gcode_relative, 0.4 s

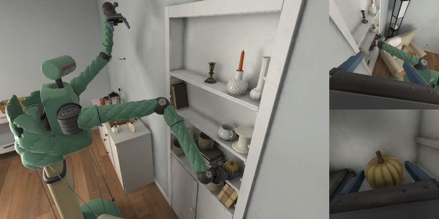R 869 -781 38, 99 -7 -14, -7 -100 0, 110. L 528 44 826, 13 -78 -61, -99 -10 -7, 110. Camera 120 -1299 852, 43 79 -44, 87 -49 -2

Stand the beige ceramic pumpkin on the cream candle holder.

T1 G91 G1 X0.1 Y-0.2 Z-0.2 A0.0 B0.0 C0.0 S72.0
T2 G91 G1 X0.3 Y-0.3 Z-0.1
